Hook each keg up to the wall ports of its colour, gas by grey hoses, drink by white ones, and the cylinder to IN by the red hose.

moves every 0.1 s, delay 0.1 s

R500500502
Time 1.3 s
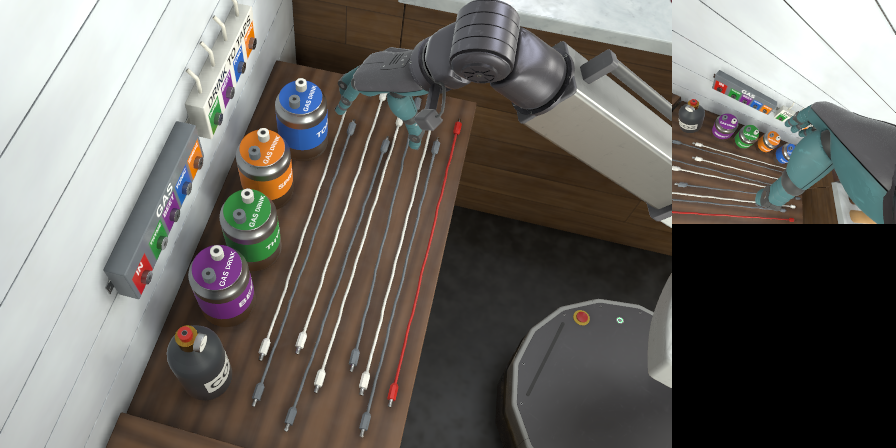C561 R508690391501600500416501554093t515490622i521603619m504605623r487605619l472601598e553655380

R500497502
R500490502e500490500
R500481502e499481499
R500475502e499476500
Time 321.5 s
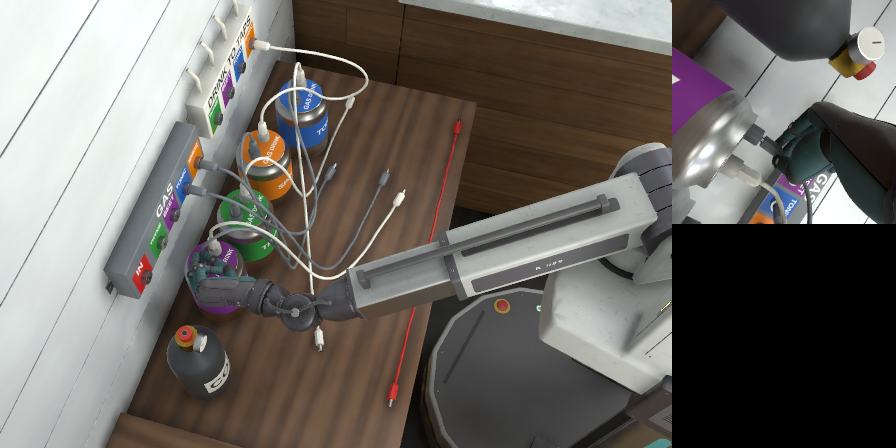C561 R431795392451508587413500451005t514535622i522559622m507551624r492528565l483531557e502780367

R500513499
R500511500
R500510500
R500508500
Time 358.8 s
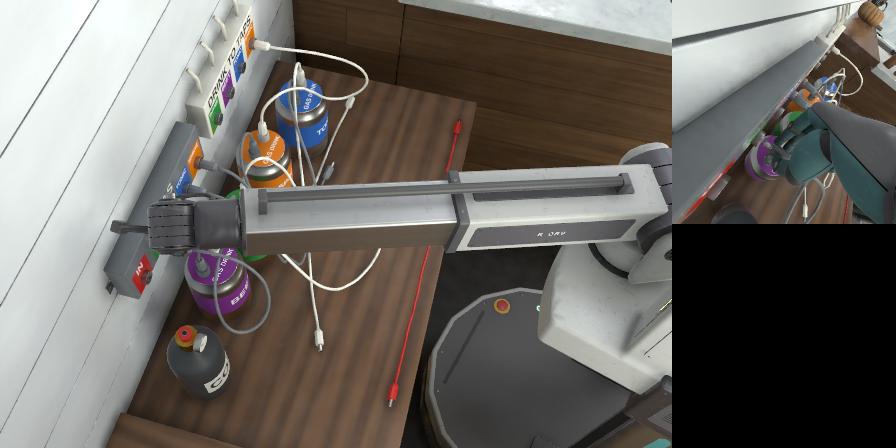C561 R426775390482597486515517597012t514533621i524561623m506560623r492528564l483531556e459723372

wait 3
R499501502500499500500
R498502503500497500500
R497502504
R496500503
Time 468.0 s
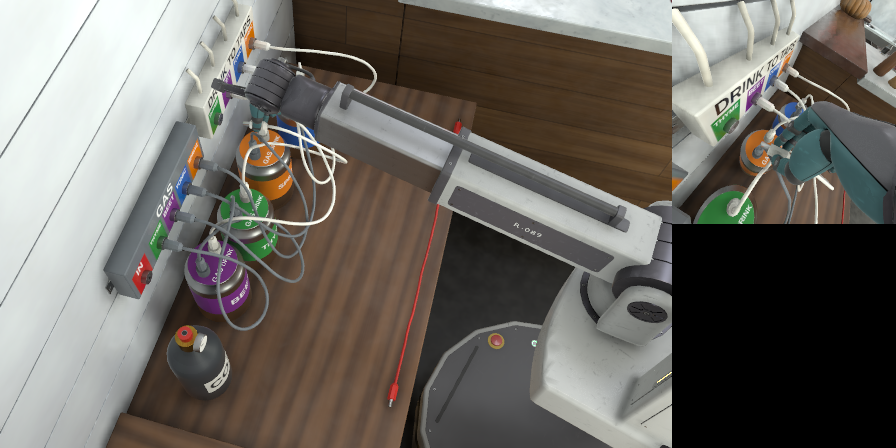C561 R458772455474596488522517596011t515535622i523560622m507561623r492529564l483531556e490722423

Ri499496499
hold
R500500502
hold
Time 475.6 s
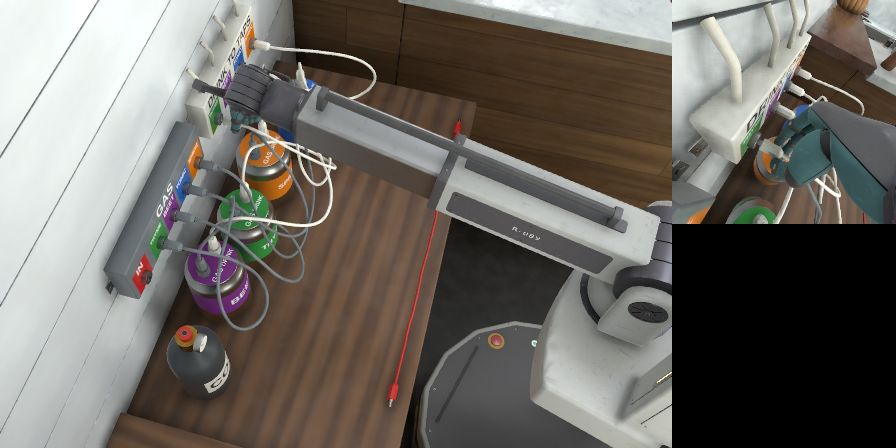C561 R447777459469595492526517595014t515530622i524563622m506555623r491531578l482532570e481727425

Rt501509498i499498500m500496498
Rt502522492i498490497m499490494r500499496l501500497
Rt503526490i498488497m499488493l502499496
Rr500499496
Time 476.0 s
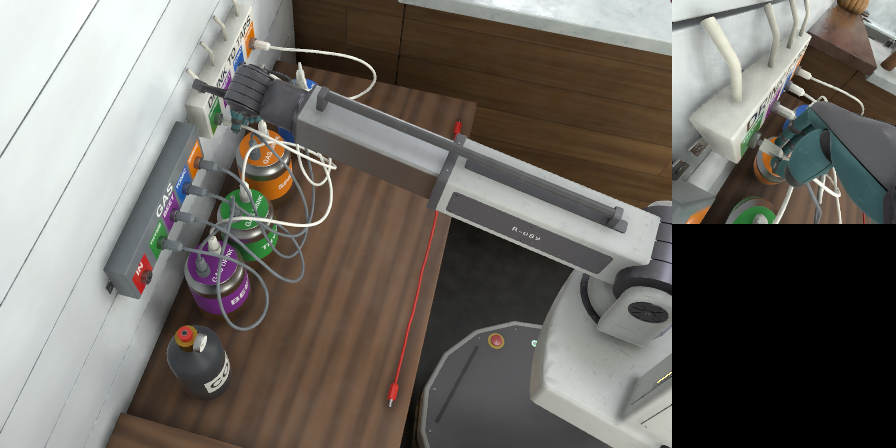C561 R447777459469595492526517595009t515533621i522559622m508553623r491530576l482531567e481727425

Rt504527488i499490497m497486492r500499496l502500496
Rt504532484i499487496m496483491r500499496l502500496
Rt505536481i498485495m496481489r500499496l501500496
Rt506536480i498484494m499480488r500499496l501499496
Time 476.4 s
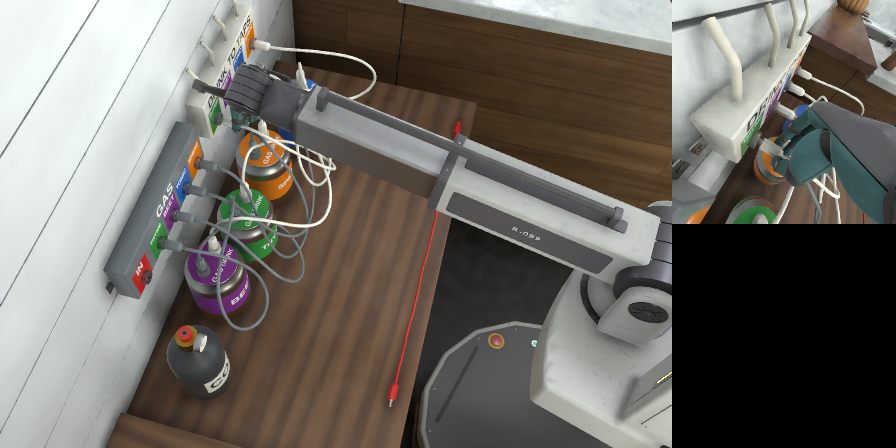C561 R447777459469595491526517595007t514534621i523559622m505552623r491529572l484531562e481727425

Ri497484494r500499496l500500496
R499500502t507540476i497481493m498478487r500499496
R498500502t508542474i497479492m497476485r500499496
R497500503t509545471i497477491m497475484r500500496l500500498
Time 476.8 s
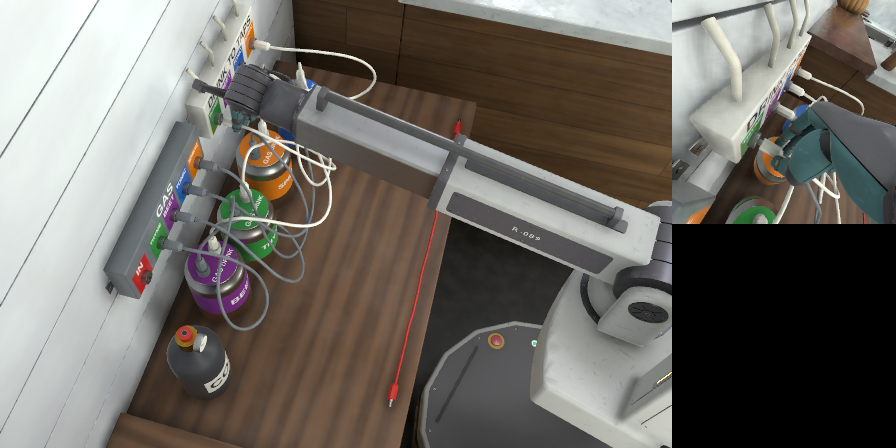C561 R447777459469595491526517595006t514534621i522559622m506552623r492528568l483531558e481727425

R495500504t509546470m497475484
R493501504i501477490m497475483r500500497
R490501504t509547469i498476490m496473483r500501497
R488501504
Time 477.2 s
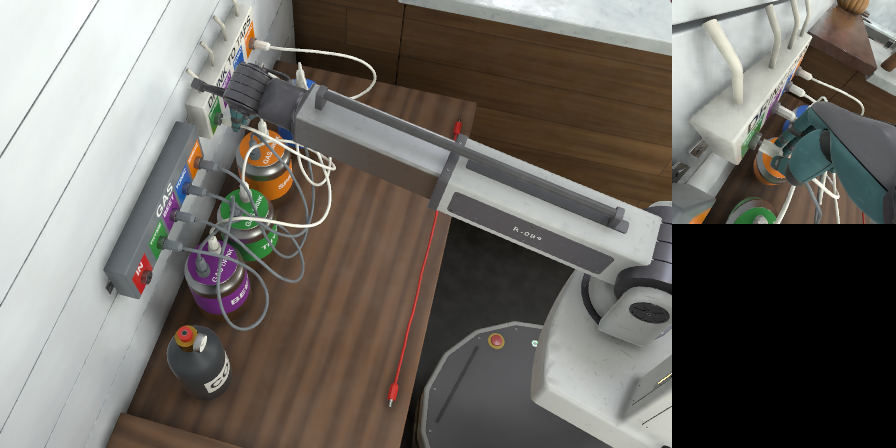C561 R447777459470595491527517595006t513533622i522557622m506551623r492528565l483531556e480727426

R486501504
R487501504t510549468i497477490m496473482
R489501503500500502500
R495501501
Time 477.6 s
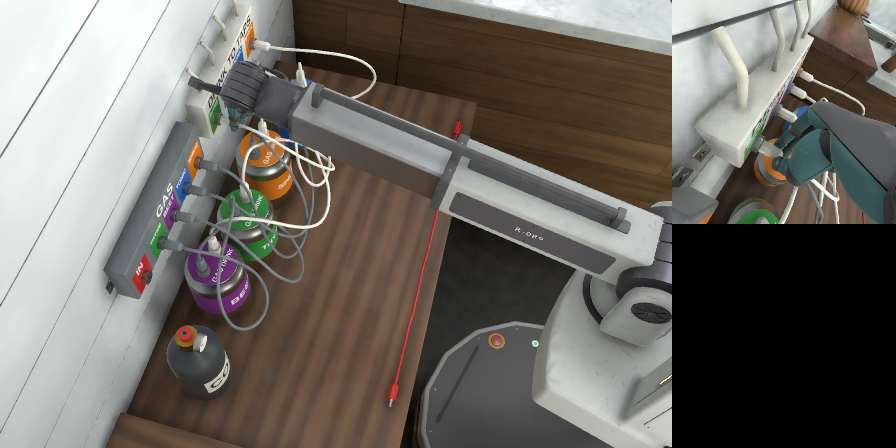C561 R446776460470595491527517595006t513533622i523556621m506550624r492529564l483531556e479727427

R498501500t511550467i495477490
R498501500
hold
hold
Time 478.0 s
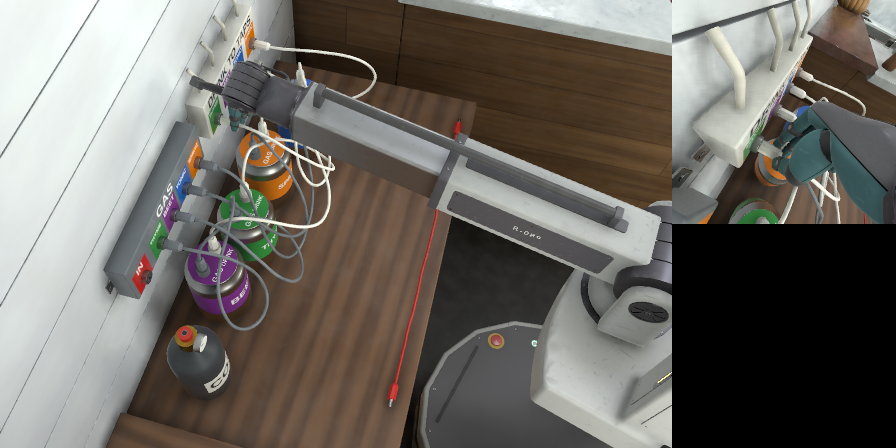C561 R446776460469595491527518595005t513533622i524556621m507550624r492529564l483531556e480726427

R497501500t509547471i495480491m496477484r499500500l500500502
Rt505529487i498492497m499493494r500500503l500500505
Rt503503498i500507501m500512499r500501509l500501511
Rt502494500i501512501m500518500r500501507l500501509
Rt502492500i500512501m499518499
Rt503491501i499508501m499511500r500501503
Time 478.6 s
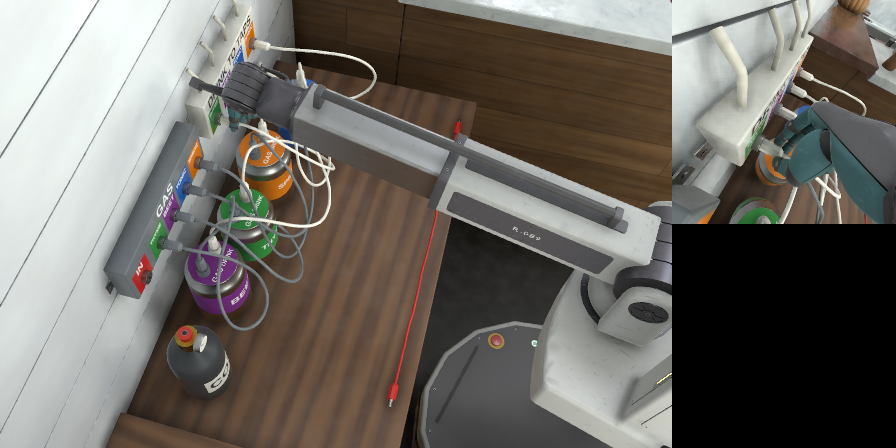C561 R446776459469595491526517595014t513532621i524562622m507560623r492530572l482531564e480726426

Rt501496500i499502500m500503499r500501503l500501502
Rt500499500m500499500r500501503l500501502
Rt500501500r499501503l500501505
hold
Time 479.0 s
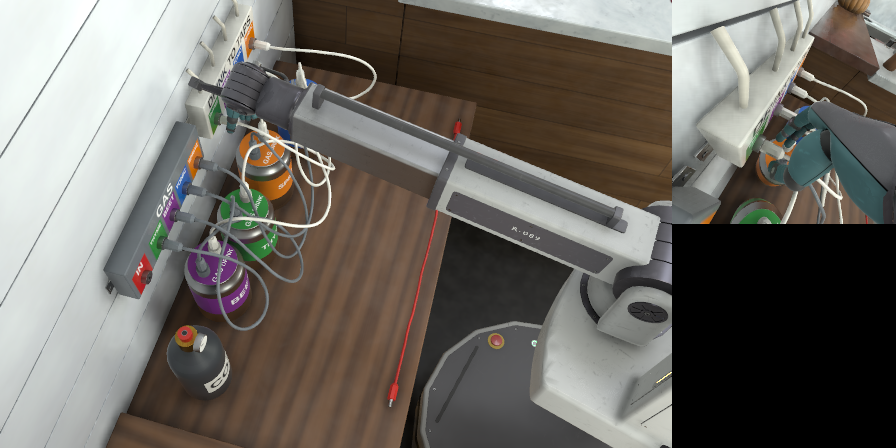C561 R445776460469595491526517595029t515525622i524569623m506569623r492531577l482532568e480726426

R502497501t500501500l500500502
R504493501l500500501
R507487501
R510482502
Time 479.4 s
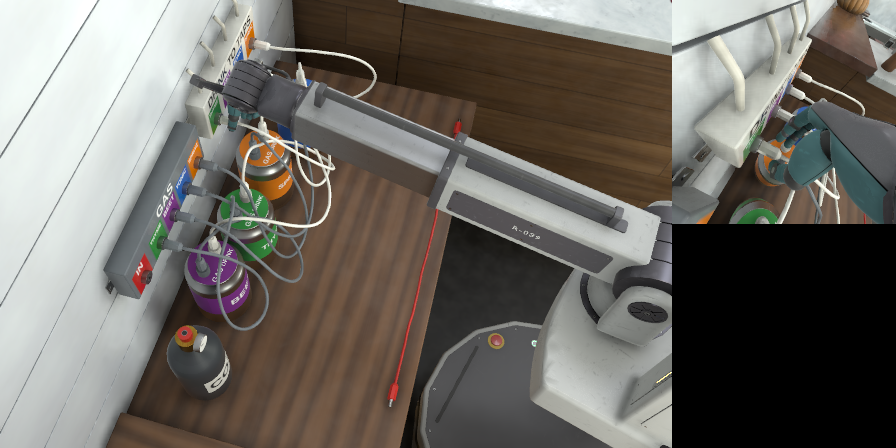C561 R447774460469595491526517595028t515526622i524569623m506569623r491532579l482532570e481724426

R514474496501496500500
R520465484503488499500
R523466467504481499500
R521475452503479500500
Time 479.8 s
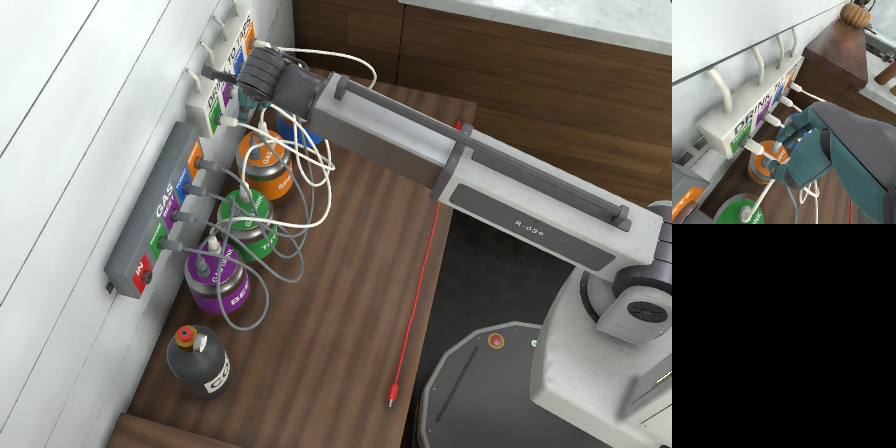C561 R455761453471595490511514598028t515526622i524569623m506569623r491532579l482532570e492714420

R517485443502479499500
R515492438502479499500
R514498438501479499500
R513503437500479498500
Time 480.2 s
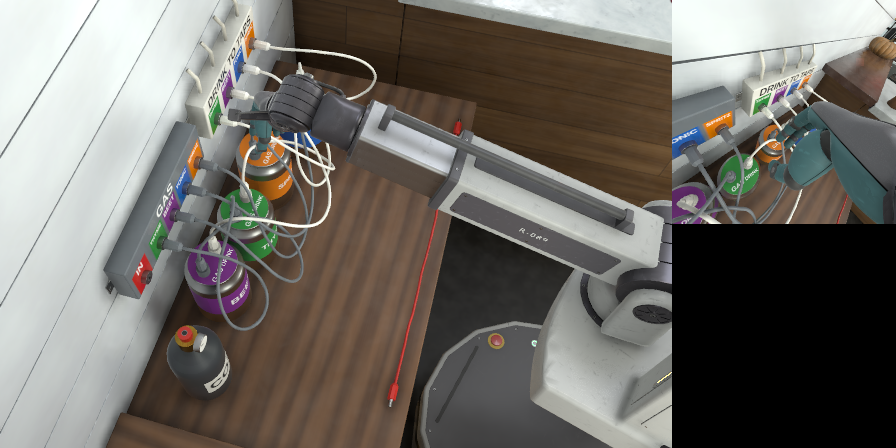C561 R461756427475596485481510598028t515526622i524569623m506569623r491532579l482532570e506711400

R512506437500478498500
R511508437500478498500
R512511438500478497500
R511513438500477497500
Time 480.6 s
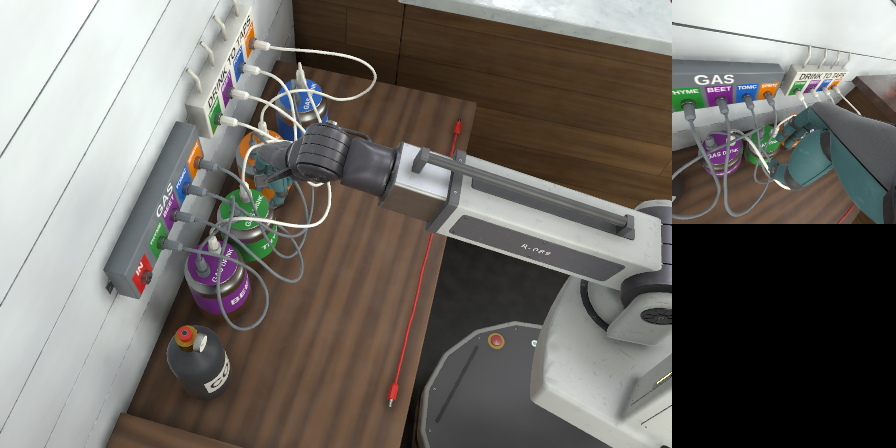C561 R467759399484597480452510587028t515526622i524569623m506569623r491532579l482532570e515714382

R510513443500478497500
R509512451499482498500
R507510465499487498500
R504507478499491499500
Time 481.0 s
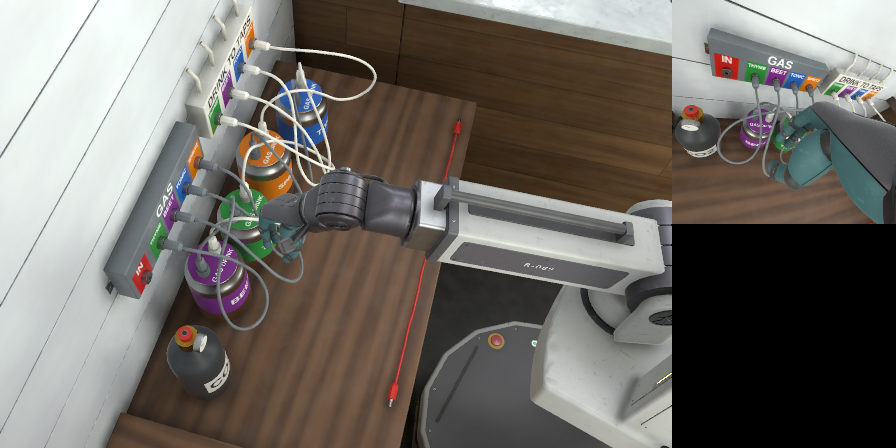C561 R471764378493597478431511572028t515526622i524569623m506569623r491532579l482532570e521718370

R501503490499495499500
R500501497
hold
hold
hold
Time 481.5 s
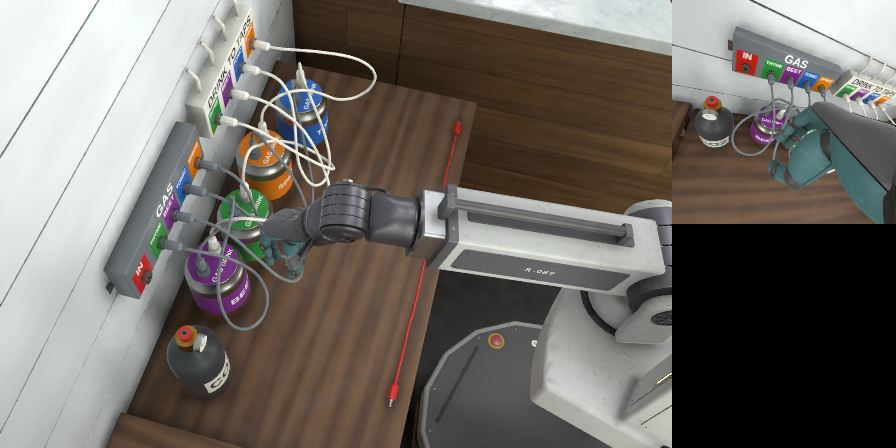C561 R471765375495597477428512568028t515526622i524569623m506569623r491532579l482532570e521718369

hold
hold
R499500502
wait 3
B497499500
B487496500
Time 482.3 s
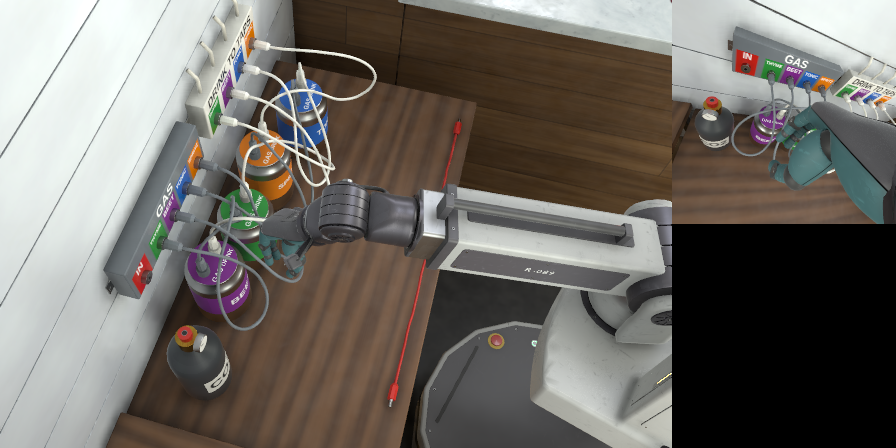C561 R471765375495597477428512568028t515526622i524569623m506569623r491532579l482532570e521718369

B474492500
B461488499
B451485499
B444483500
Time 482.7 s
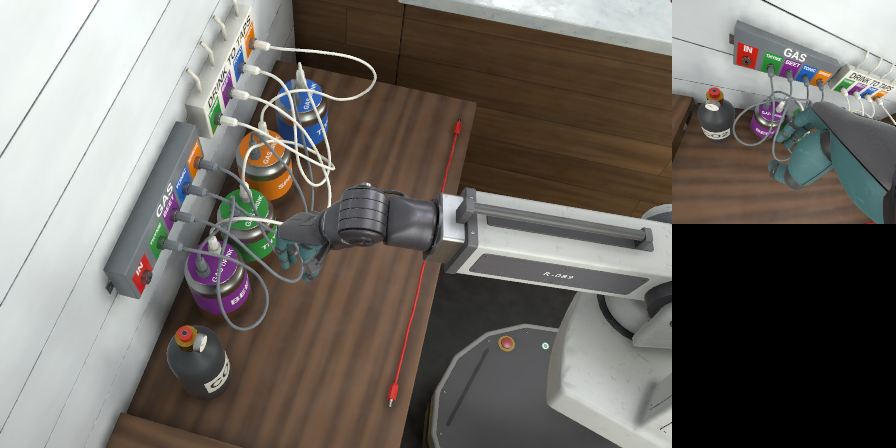C561 R484765372495597477428513569028t515526622i524569623m506569623r491532579l482532570e537718365

B442483500
B442483499
B446484499
B454486500
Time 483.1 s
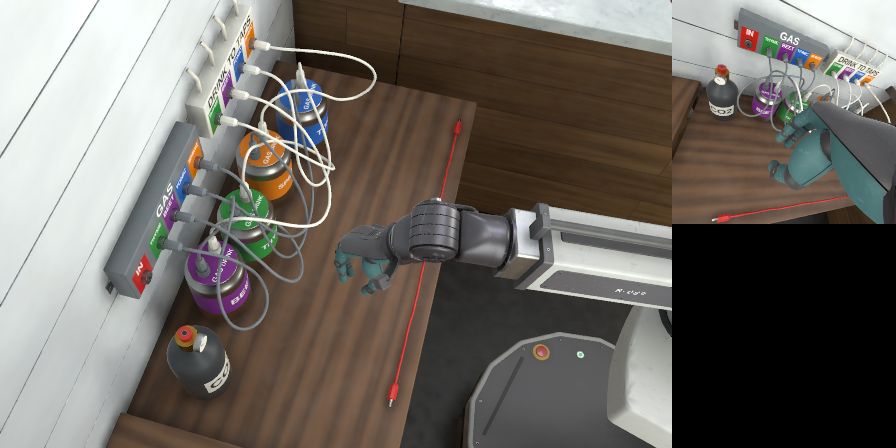C561 R509765365495597477428512569028t515526622i524569623m506569623r491532579l482532570e561718358

B465489500
B479493500
hold
hold
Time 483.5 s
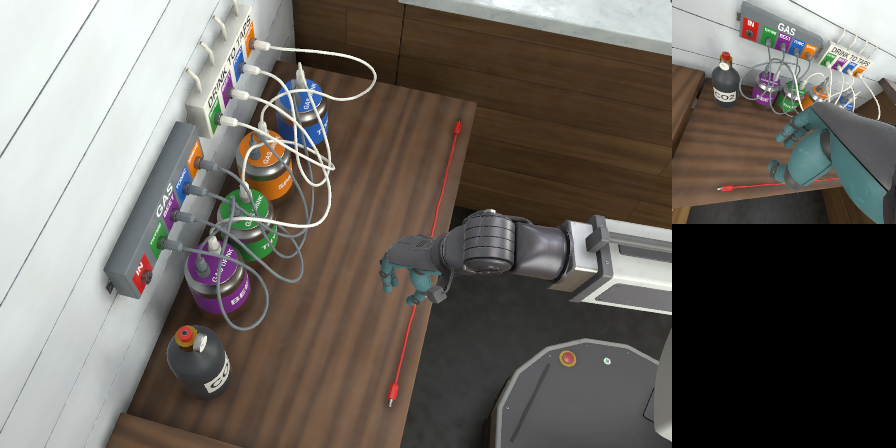C561 R522765362494597477428512569028t515526622i524569623m506569623r491532579l482532570e570718356

hold
hold
hold
hold
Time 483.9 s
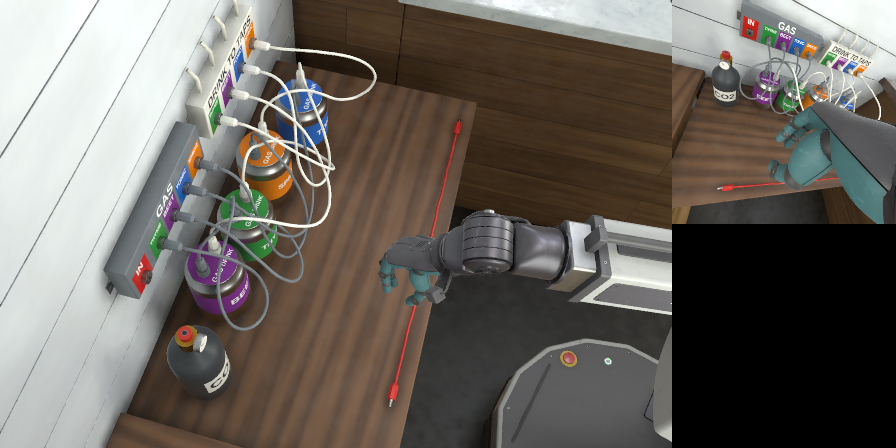C561 R521765362495597477428512569028t515526622i524569623m506569623r491532579l482532570e571718355

hold
R500505499500498501500
R500513495501495502500
R494530488502490503500
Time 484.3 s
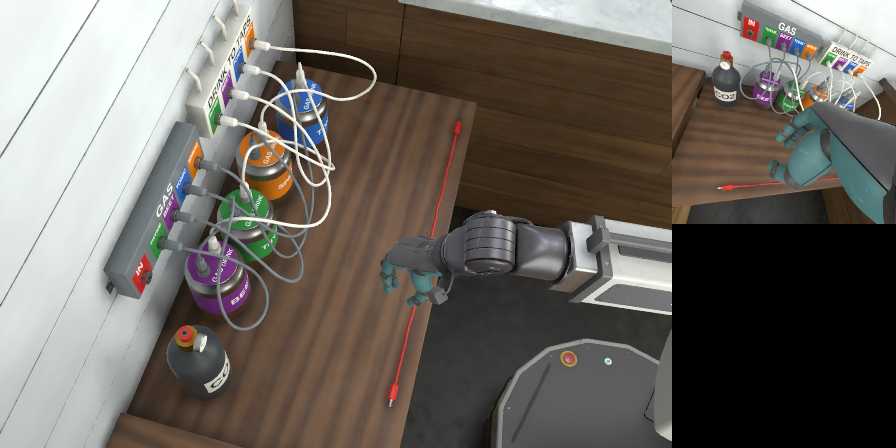C561 R521766361494597477427511567028t515526622i524569623m506569623r491532579l482532570e572721355

R488547483502486503500
R490559482502485502500
R495564484502486501500
R501566487501487500500
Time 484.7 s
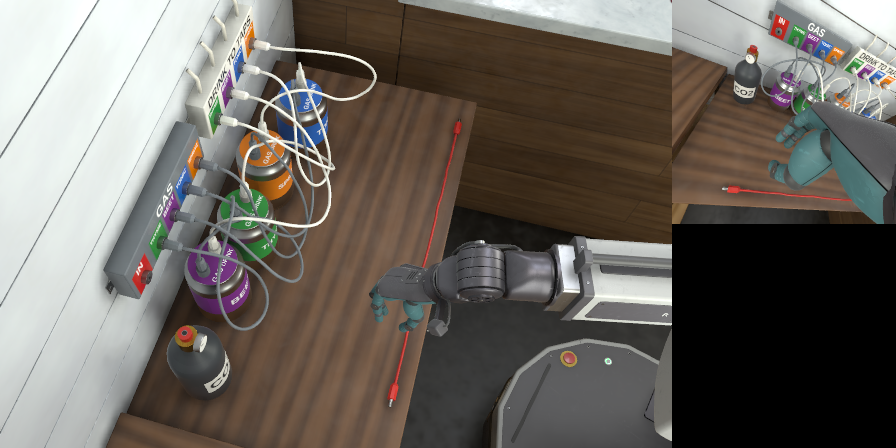C561 R518787354495598480415507552028t515526622i524569623m506569623r491532579l482532570e571739352

R506567489501489500500
R510568492502490500500
R512566494502490501500
R513561496502490503500
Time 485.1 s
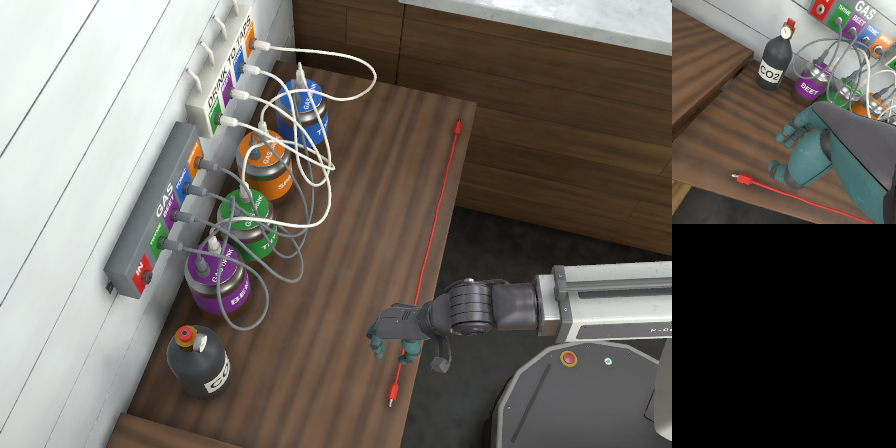C561 R520812349498598481408506540028t515526622i524569623m506569623r491532579l482532570e572757351

R513553498502491504500
R507536500502494503500
R501521500
R498509501500499500500
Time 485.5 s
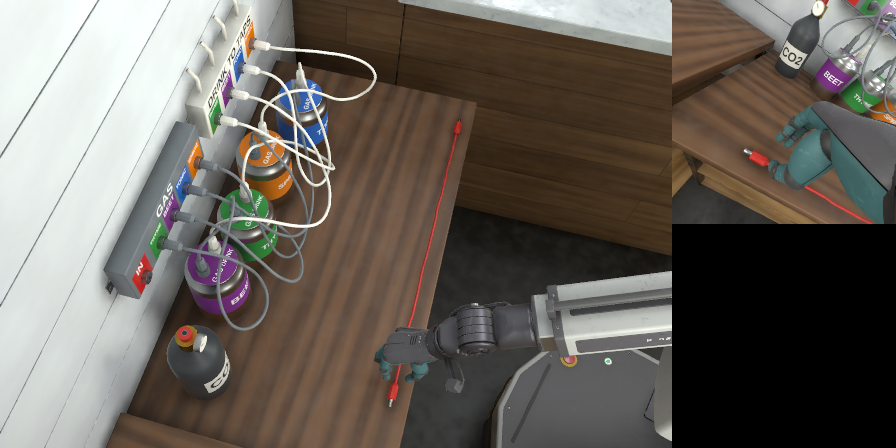C561 R525835348496599484404500527028t515526622i524569623m506569623r491532579l482532570e577777351

hold
hold
hold
hold
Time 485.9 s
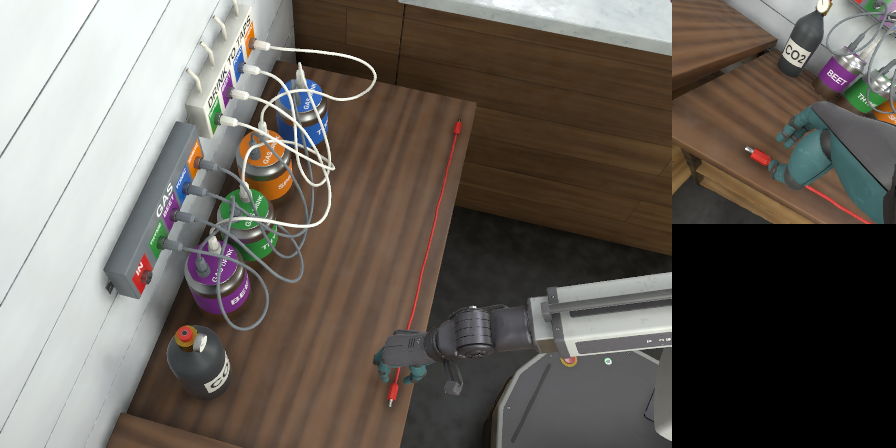C561 R524836348496599484404500527028t515526622i524569623m506569623r491532579l482532570e577777351

hold
R500499500
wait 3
R499505498500501500500
R499510495500502500500
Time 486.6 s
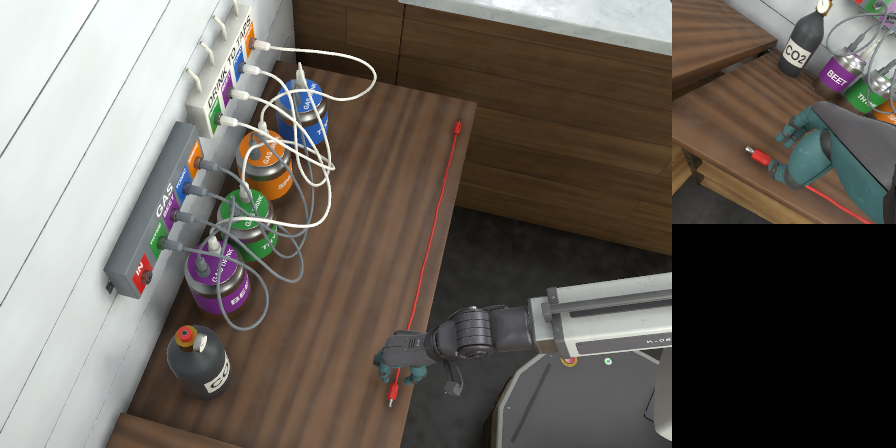C561 R524836347496599484404500527028t515526622i524569623m506569623r491532579l482532570e577778351

R498517493500502500500
R498521493501503500500
R498520494
R499516497
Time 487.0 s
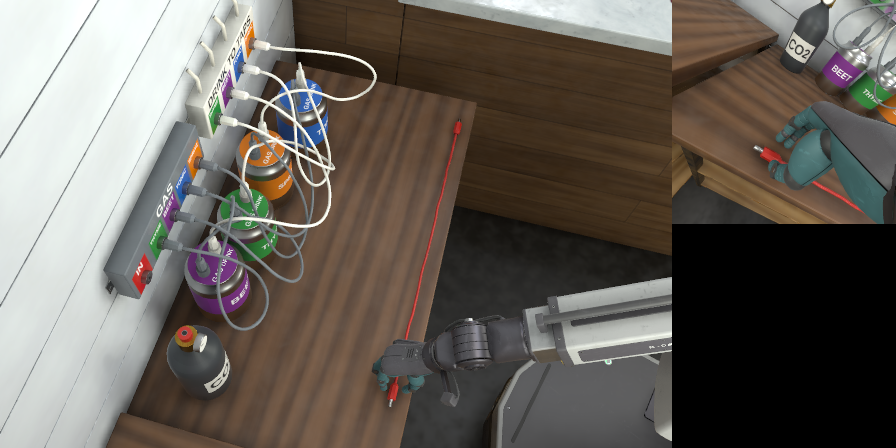C561 R524844344495599485405500531028t515526622i524569623m506569623r491532579l482532570e576784347

R500510500
R500506501
R500503501
hold
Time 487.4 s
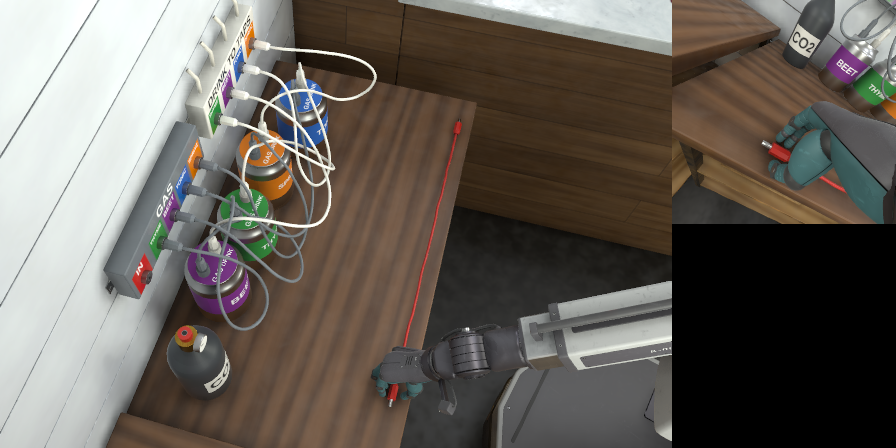C561 R524848344495599486405500531028t515526622i524569623m506569622r491532579l482532570e575787347

R500501501
Rm500500501
Rt500501500
Rt500505500i500497500m500496500
R499502502m500495500
Rt499504500i500497500
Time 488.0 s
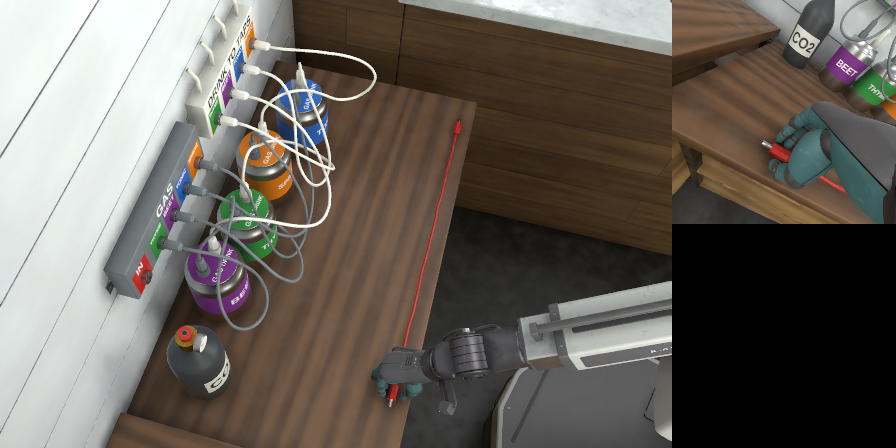C561 R523848344495599486405499531022t516530622i524567623m506567623r491532579l482532570e575787347

Rt499504500i500497500m500495500
Rt500504500i500497500m500495500
Rt500504500i500497500m500495500
Rt500504500i500496500m500495500
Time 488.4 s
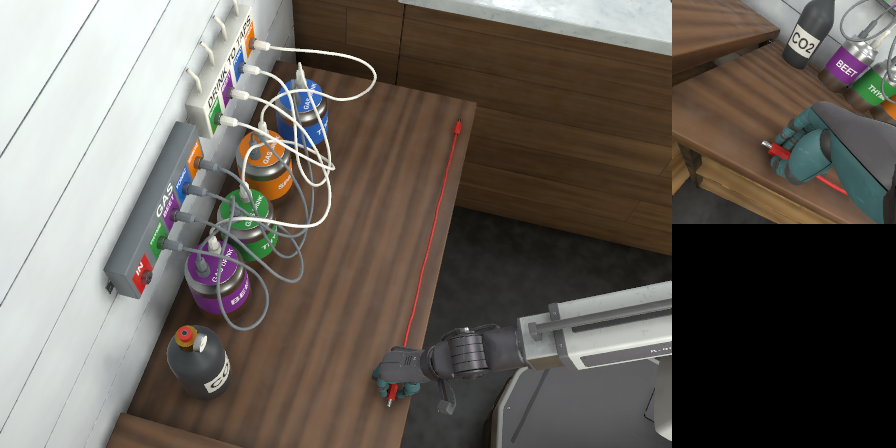C561 R523848344495599486405499531016t515533622i524564623m507564623r491532579l482532570e575787347

Rt500499500m500494500
Rt500503499i500499500m500497499
Rt501513495i499496499m499494497r501499496l501500498
Rt503522491i498493498m499491495l502499496
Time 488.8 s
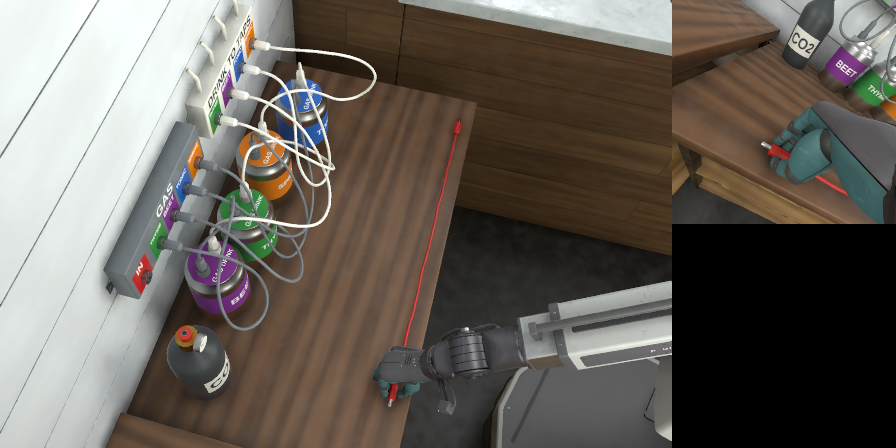C561 R523848344495599486405499531014t515534622i524562623m507562623r491531578l482532570e575787347

Rt503522490i498490497m499489495r500499496
R501501501i498489497m499488495r500499496l502499496
R501495501499500500500r500499496l501499496
R500485501500499502500t502519492r500499496l501499496
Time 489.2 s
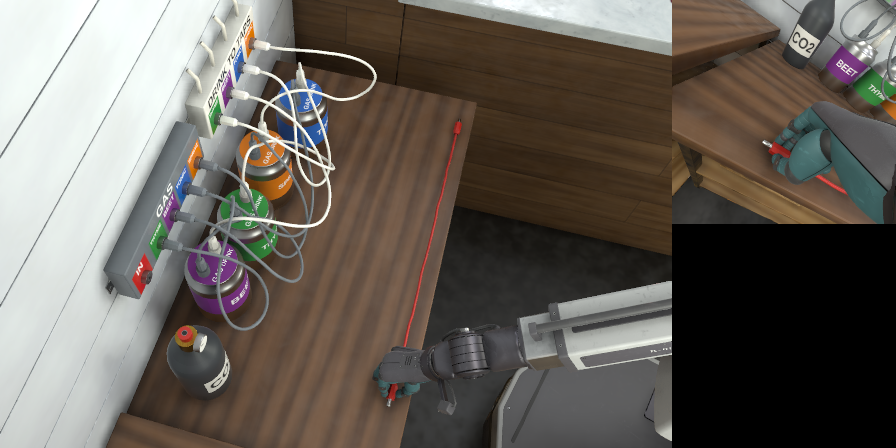C561 R523847344495599485405499531012t515536621i523563623m506562623r492530573l484531564e575786347

R495468501504496505500t501513495i500492498m500491497r500499496l501499496
R488455500508493507500r500499496l501500497
R475454500515489508500r500499496l500500497
R462459500521486508500t502516494i499492498m499490496r500499496
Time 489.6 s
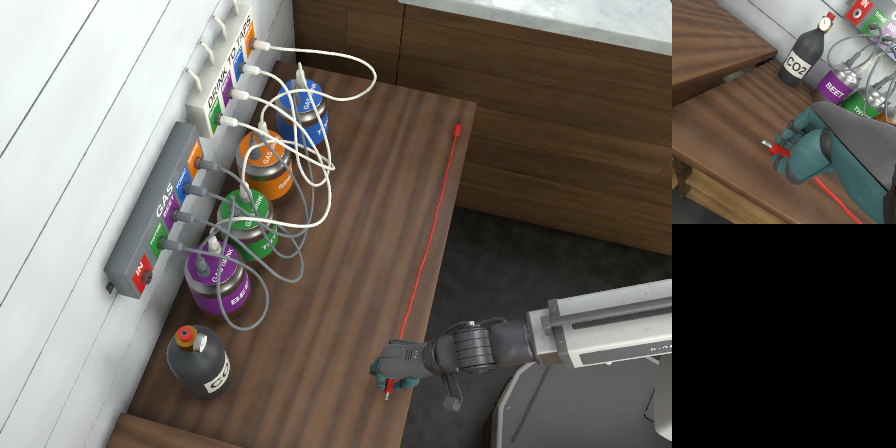C561 R518831344487599497403488520012t515535621i524562623m507562623r492529569l484530559e575775345

R452459500525485508500t502519493i498491498r500499496l500501498
R448457500526486508500t502521491i498490497m499488495r500500496
R447456500526488508500i498489497
R447457501526489507500t502520491
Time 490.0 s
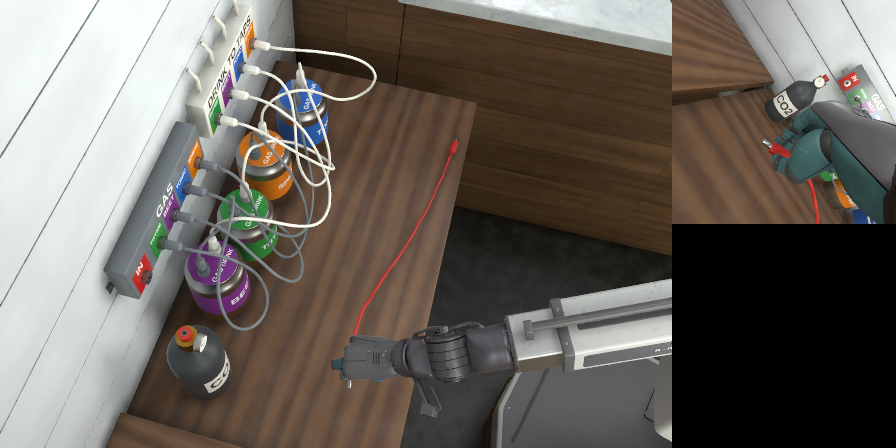C561 R496813345475592529403476493012t515536622i523562623m507562623r492528566l483531557e560766339

R447457500527490507500r500501497
R447457501527491507500
R447457501527492506500
R446457501528493506500
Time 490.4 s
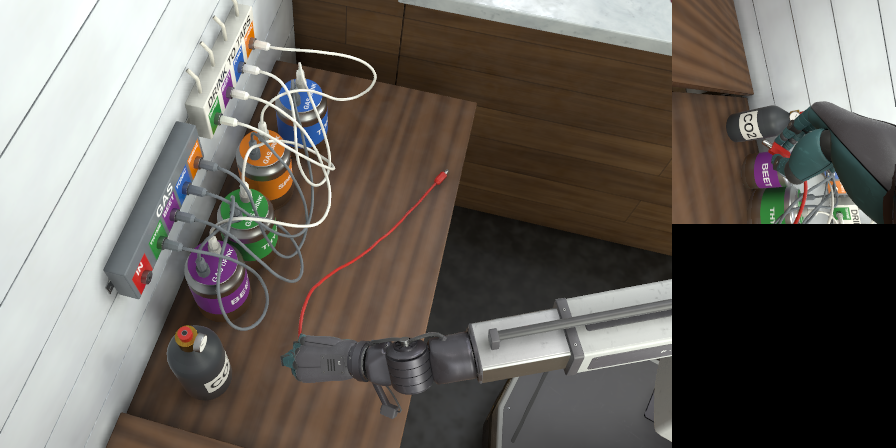C561 R473794346462572558408476470012t515536622i523562623m507562623r492529564l483531557e542758332

R447458502528494505500
R447459502528495505500
R446458502528496505500
R447462502527497504500
